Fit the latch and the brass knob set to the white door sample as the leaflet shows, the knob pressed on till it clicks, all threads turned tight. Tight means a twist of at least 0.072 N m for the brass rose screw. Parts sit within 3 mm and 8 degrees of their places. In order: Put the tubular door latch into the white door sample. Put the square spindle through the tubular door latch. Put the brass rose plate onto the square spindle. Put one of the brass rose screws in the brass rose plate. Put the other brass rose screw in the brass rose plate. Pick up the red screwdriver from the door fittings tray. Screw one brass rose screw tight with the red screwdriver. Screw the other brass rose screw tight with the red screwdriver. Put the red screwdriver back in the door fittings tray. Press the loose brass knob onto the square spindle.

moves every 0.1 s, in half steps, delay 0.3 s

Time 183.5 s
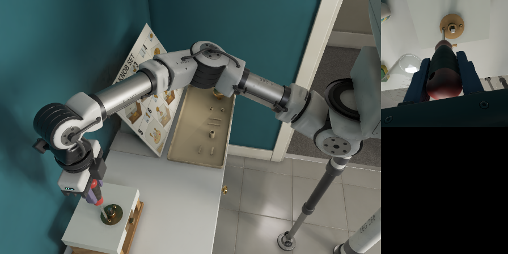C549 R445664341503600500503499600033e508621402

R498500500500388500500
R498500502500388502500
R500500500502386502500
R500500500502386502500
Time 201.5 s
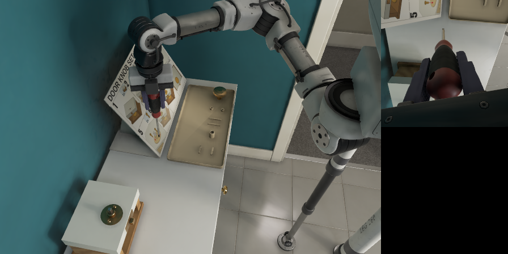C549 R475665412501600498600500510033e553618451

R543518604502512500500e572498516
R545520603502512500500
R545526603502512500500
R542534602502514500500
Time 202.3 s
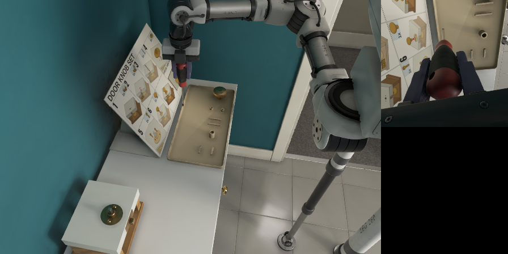C549 R494675457500600499600500490033e584625462

R534556581502512500500
R522560553
R511558524
R501548504
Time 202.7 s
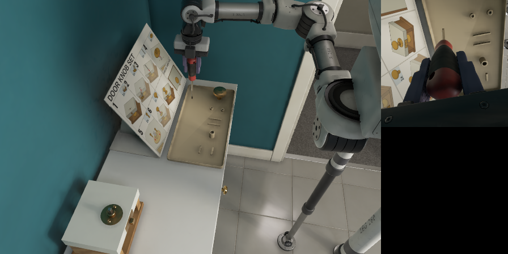C549 R501685473500600500598500483033e590629463

R500530500500500502500
R500514498
hold
hold
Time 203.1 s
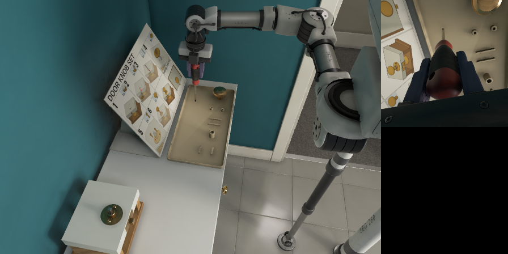C549 R503696478501600500598500481033e592635464

R498506500500500498509
hold
hold
hold
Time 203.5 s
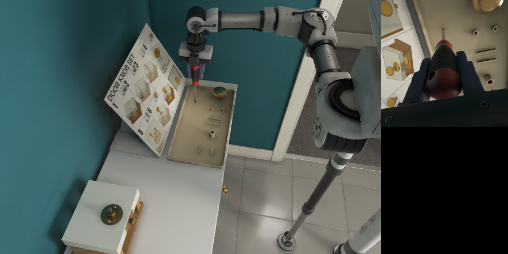C549 R503696478500600500598500480033e593636464

hold
hold
hold
R495508476
R491512453
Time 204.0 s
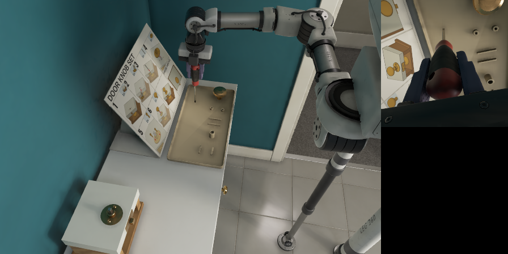C549 R503696478500600501598500481033e592636464

R485518436
R485524432498500500500e488514502
R487530431e486518503
R487536433e486520503
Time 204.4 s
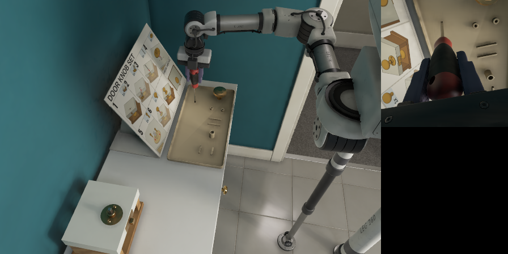C549 R502697472500600501598500480033e592635464

R488542437
R489546441
R488552447
R488556451
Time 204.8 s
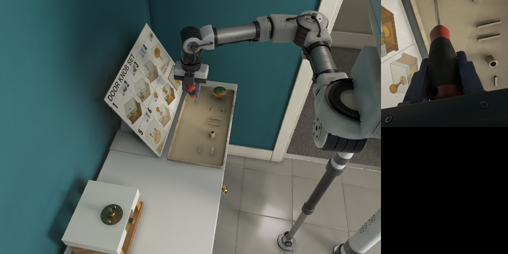C549 R499705457500600500598500481033e589639464

R492560457
R493562465
R495562473
R495560476
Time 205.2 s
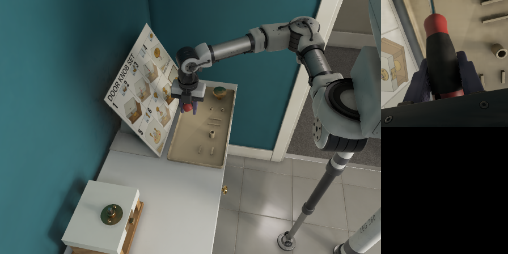C549 R497716447500600500598500481033e584644465

R497552484
R498542490
R499522496
R500508498
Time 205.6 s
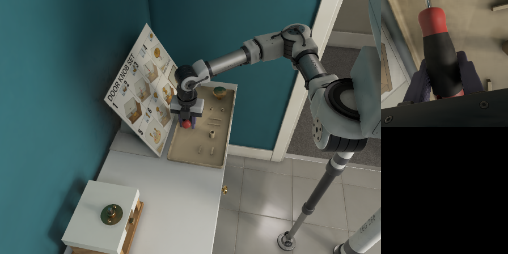C549 R496727442500600500598500481033e582649465

hold
hold
R500500500500500500511
hold
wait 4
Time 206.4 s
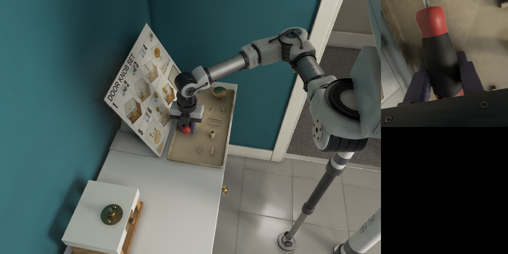C549 R496731441500600500598500481033e581652464

R500492500
R500478500
R502464500
R502456500
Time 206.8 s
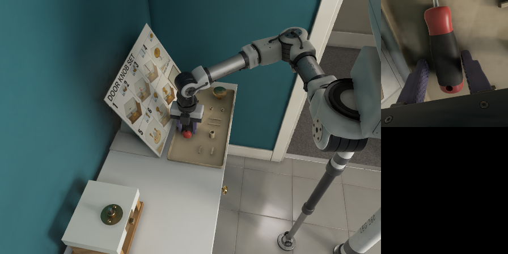C549 R496731441500600500598500481044e581651464

R500462500
hold
hold
hold
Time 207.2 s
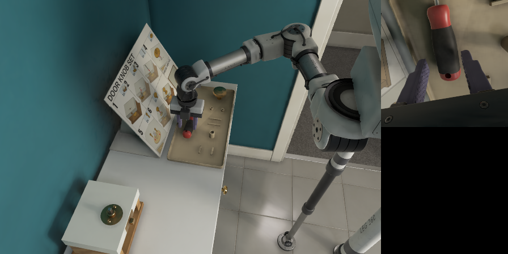C549 R496724441500600500598500480044e582648465

hold
R511484516500500500531
R525468534
R544456557e557482501
R555456571
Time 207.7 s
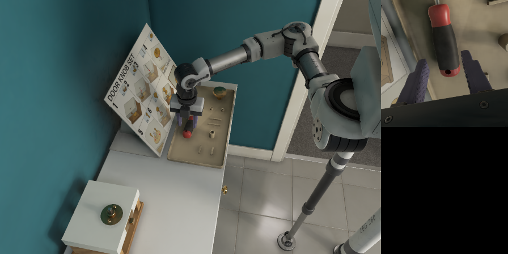C549 R496722442500600500598500481044e583646465

R563458581
R565462585
R568472587
R568484589
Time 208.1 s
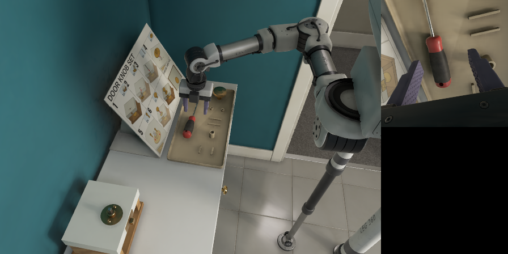C549 R505714453500600500598500481068e592643465

R568496589
R565504585
R555506571
R541504553
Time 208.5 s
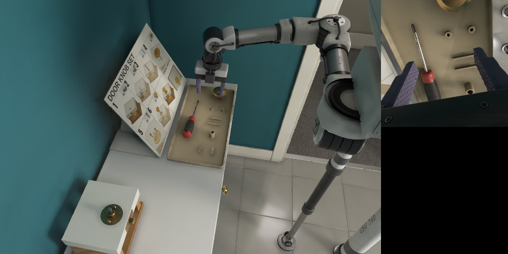C549 R519709471500600500598500481075e607640463

R522502530
hold
hold
hold
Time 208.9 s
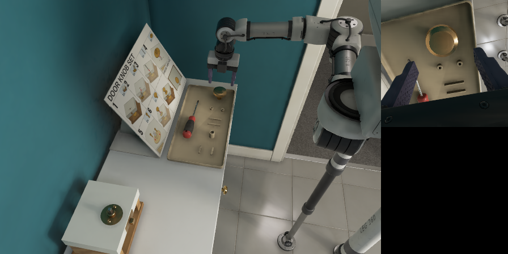C549 R529710485500600500598500481075e616641461

R496522501500498500500
R494544503
R493556503
R493552503
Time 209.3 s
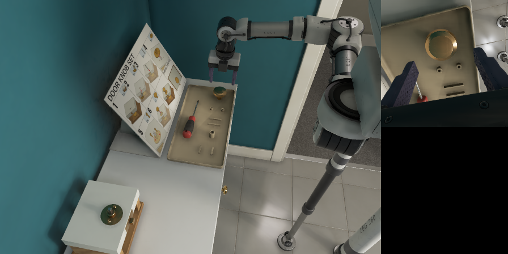C549 R529710485500600500598500481075e616641461

R496546501e493530503
R498540500502500500500e496526503
R500536500
R500532500
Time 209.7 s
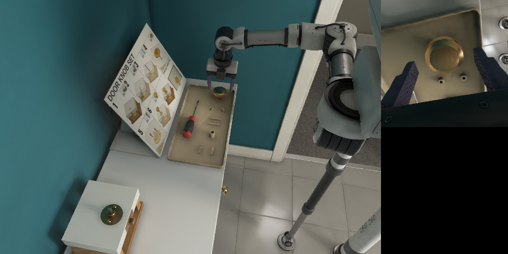C549 R528722486500600500598500481075e614647462

R500518500
hold
hold
R500500500
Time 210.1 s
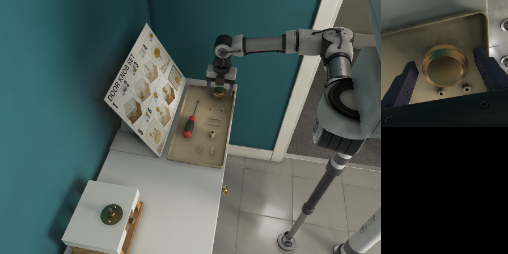C549 R528728486500600500598500482075e613650462

R500500500500500500460
R500500500500500500460
R500500500500500500460
hold
R500500500500500500460
R500500500500500500460
R500500500500500500490
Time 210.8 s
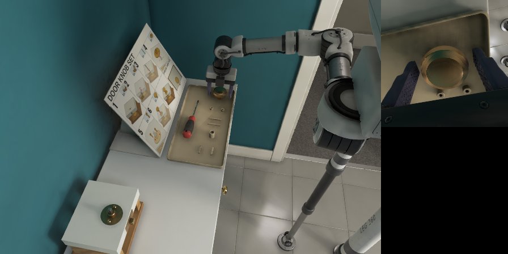C549 R528728486500600500598500481065e613651462

R500500500500500500490
R500500500500500500490
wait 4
R499474496
R493450487500496500500
R479434463500486500500
R461436436500476500500
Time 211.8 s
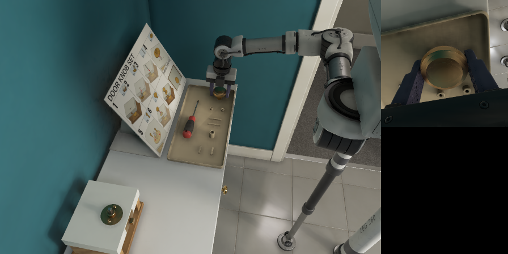C549 R528728486500600500598500481053e613651462

R452440420500470500500
R451442416498470498500
R451446414498470498500
R448452410500470500500
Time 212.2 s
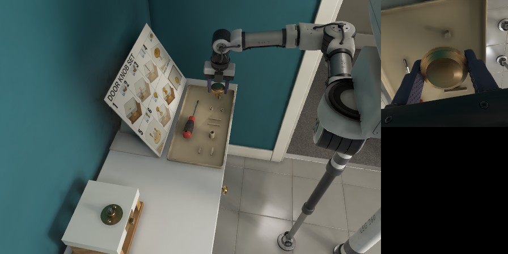C549 R524717479500600501600500490053e612644462

R445460407500470500500e446484506
R447468406500470500500e440490506
R445478405498470500500e434496505
R443482405498470500500
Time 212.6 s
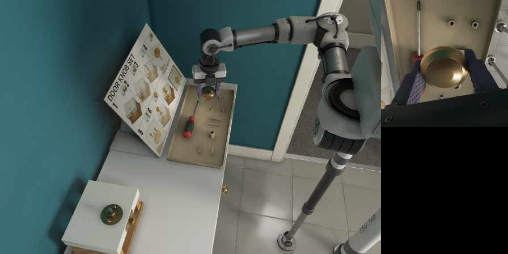C549 R514706461500600501599500512053e603638463

R442484403500470500500
R444484403500470500500
R444484403500470500500
R444486403498470500500
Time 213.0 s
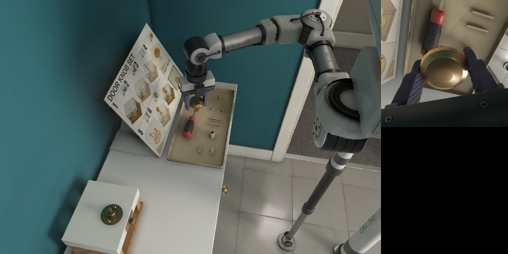C549 R502700442500600500595500533053e590636464

R442486403498470500500
R442484403500470502500
R444484403500470502500
R444484403500470500500e407500463
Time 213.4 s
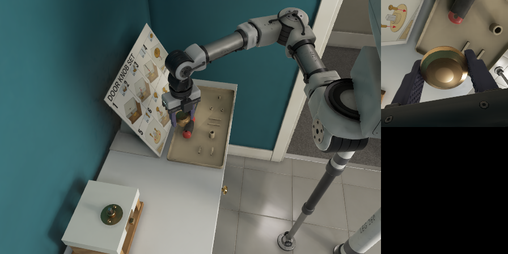C549 R491697422501600500585499552053e571634462

R444484403498470500500
R442484403500470500500
R442484403500470502500
R444484403500470502500
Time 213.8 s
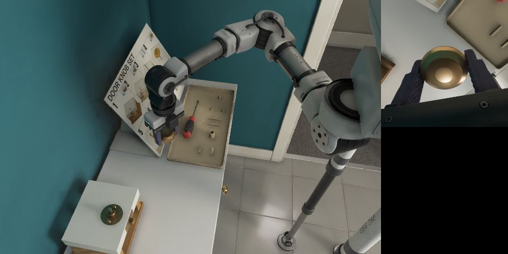C549 R479694402500600500572499569053e552633455

R444486403498470500500
R444484403498470500500
R442484403500470500500
R445484405500470502500
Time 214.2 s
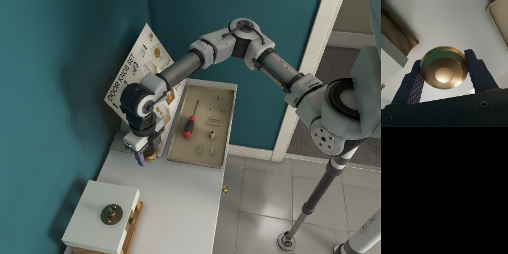C549 R467691382500600501556499583053e534632444

R445486405500470502500
R448486410498472502500
R457488425500478500500
R467490445500484500500
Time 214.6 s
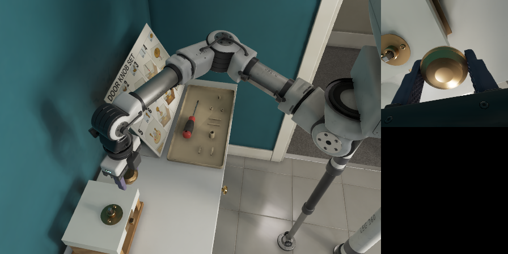C549 R456688363501600500537499593053e518632427

R482494469500490502500
hold
hold
hold
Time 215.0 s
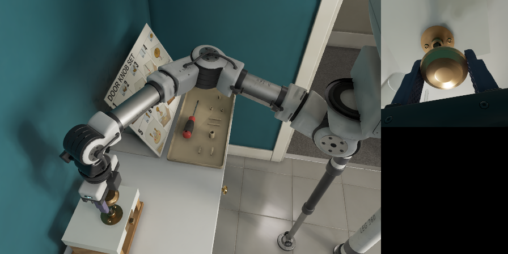C549 R447686347501600501521499598053e509632412

hold
hold
R500516500
R500530500498500498500
R500534500
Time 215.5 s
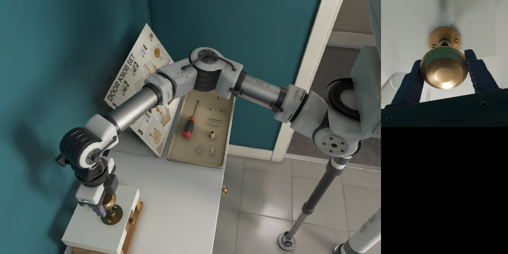C549 R446686345500600500519500598053e508631411

R500524500
R500514500
hold
R500500500
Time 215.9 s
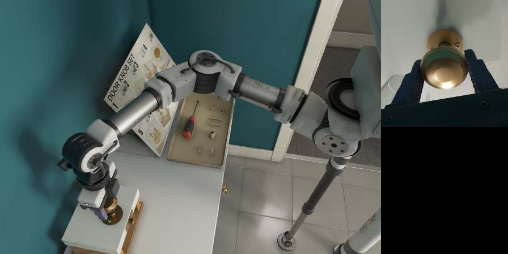C549 R446691345500600499519501598053e508635411

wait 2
R500504500
R500510500
R500516500
R500514500
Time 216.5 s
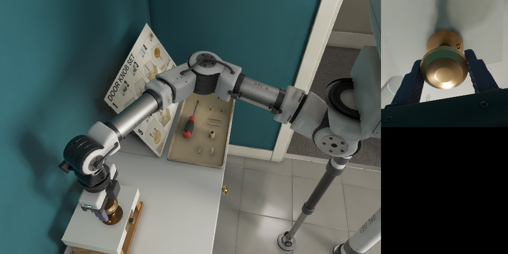C549 R446692345500600499519501598053e508635411

R500514500e498514500
R500520500
R500526500
R500532500
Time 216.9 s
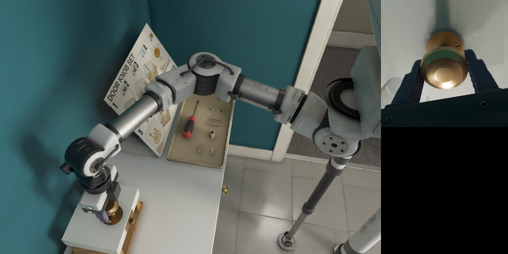C549 R446694345500600500519500598053e508636411

hold
hold
R500524500
R500516500
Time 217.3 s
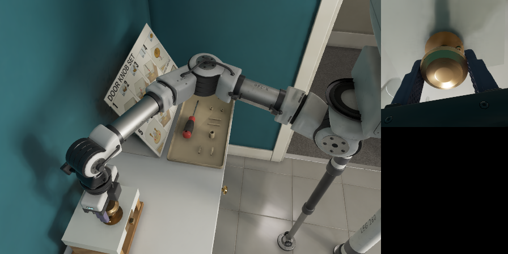C549 R446694345500600500519500598053e508637411

R500508500
R500500500
R498496500
R498494500
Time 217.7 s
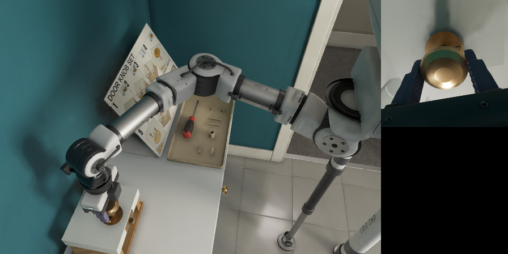C549 R446694345500600500519500598053e508637411

hold
hold
R498494500500500500522
hold
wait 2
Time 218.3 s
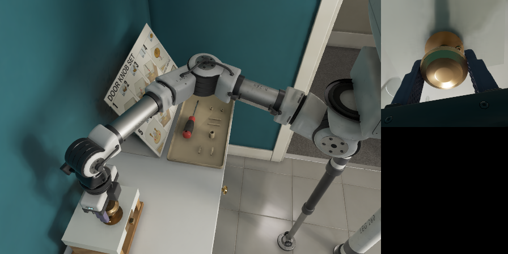C549 R446694345501600500519500598053e508637411

hold
hold
hold
hold
